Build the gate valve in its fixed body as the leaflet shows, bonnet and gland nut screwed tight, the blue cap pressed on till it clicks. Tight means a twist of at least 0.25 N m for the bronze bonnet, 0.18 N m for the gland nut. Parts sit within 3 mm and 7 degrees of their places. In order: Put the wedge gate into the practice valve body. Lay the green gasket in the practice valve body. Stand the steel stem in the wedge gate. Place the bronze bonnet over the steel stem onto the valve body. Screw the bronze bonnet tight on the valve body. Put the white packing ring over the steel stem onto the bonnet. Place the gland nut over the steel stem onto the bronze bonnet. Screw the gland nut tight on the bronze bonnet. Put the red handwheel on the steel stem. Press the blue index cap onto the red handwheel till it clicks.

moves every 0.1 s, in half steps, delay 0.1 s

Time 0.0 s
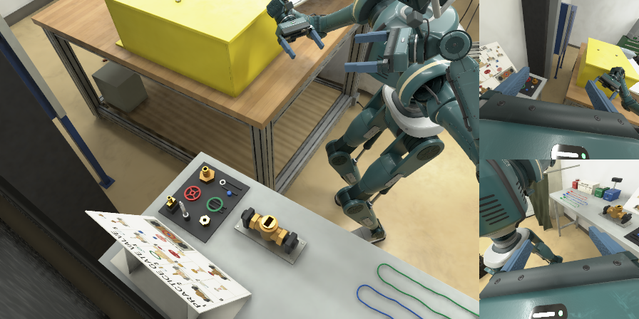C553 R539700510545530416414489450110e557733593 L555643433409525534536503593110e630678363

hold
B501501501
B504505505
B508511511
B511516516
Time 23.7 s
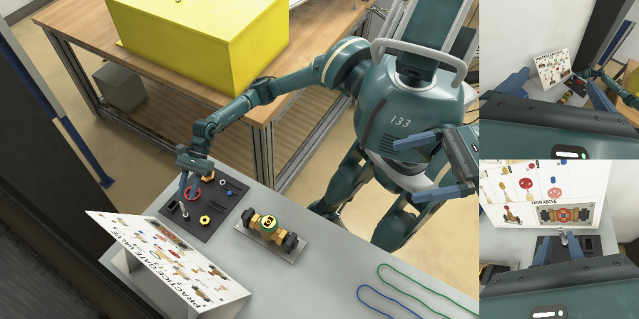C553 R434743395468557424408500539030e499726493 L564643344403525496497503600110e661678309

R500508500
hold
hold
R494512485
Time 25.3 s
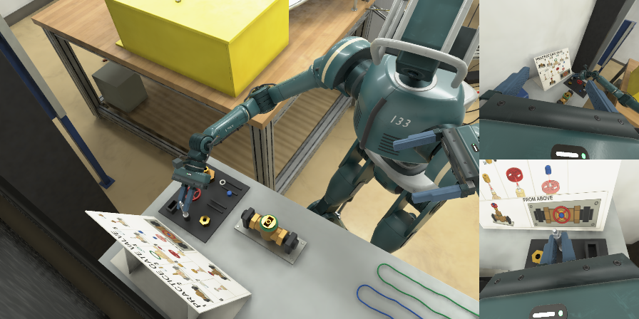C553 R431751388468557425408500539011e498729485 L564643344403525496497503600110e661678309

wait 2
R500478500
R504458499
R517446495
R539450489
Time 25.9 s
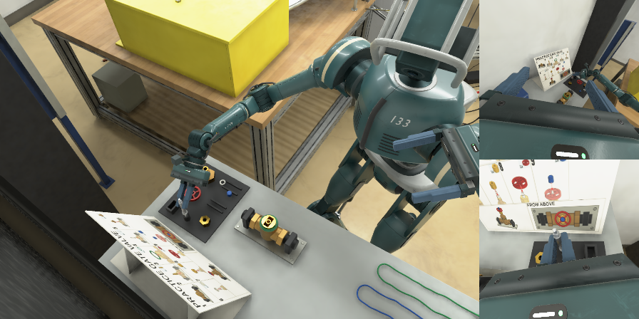C553 R431746388468558425408500539011e497727485 L564643344403525496497503600110e661678309

R566454482
R590462477
R600468475e513516506
R599470474e512518497
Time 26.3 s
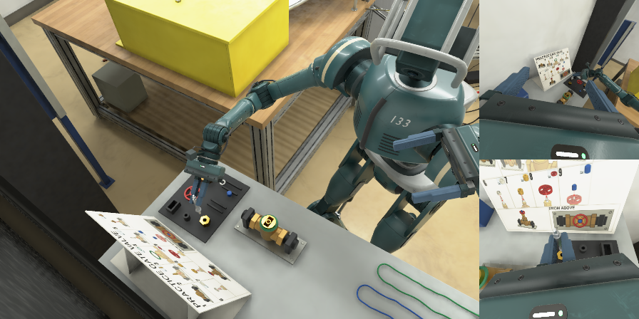C553 R450736384467557425408500540011e499728489 L564643344403525496497503600110e660678309

R601470473500500500500
R601472473
R601470473
R601472473
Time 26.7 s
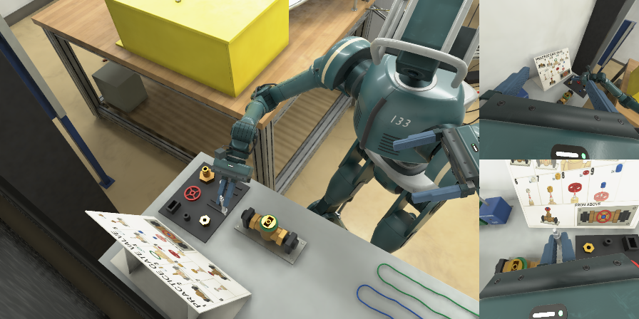C553 R471729378467557425408499540011e500731486 L564643344403525496497503600110e660678309

R601472473
R599474474500500500500
R589478475
R576488481
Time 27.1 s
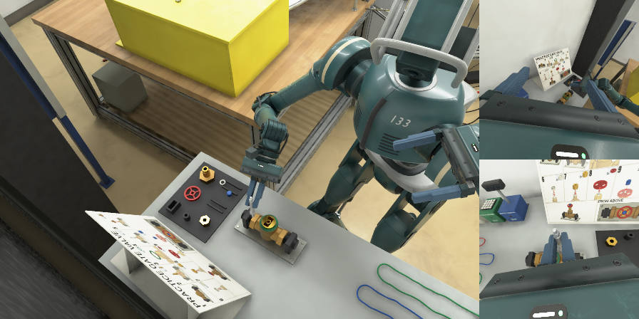C553 R490724373467557425408499540011e501733479 L564643344403525496497503600110e661678309

R547510488
R521528494
R506524498
hold
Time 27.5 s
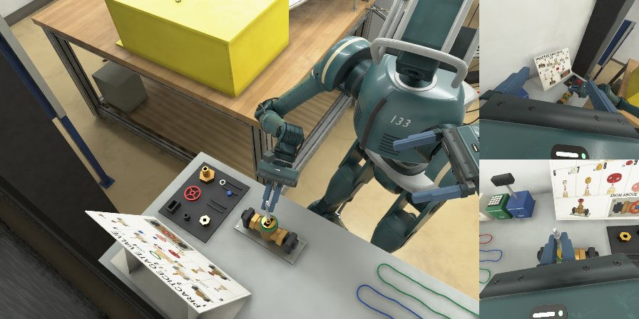C553 R499727371467557425408499540011e503736473 L564643344403525496497503600110e661678309

hold
hold
R498502501
R498504501
R500506500
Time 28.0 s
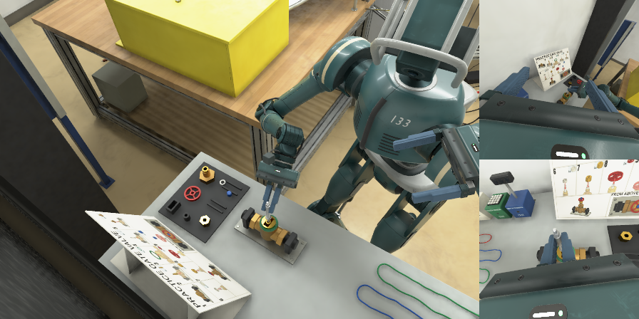C553 R498728371467557425408499540011e503737474 L564643344403525496497503600110e660678309

R500508500
R500510500
R500510500
R500510500
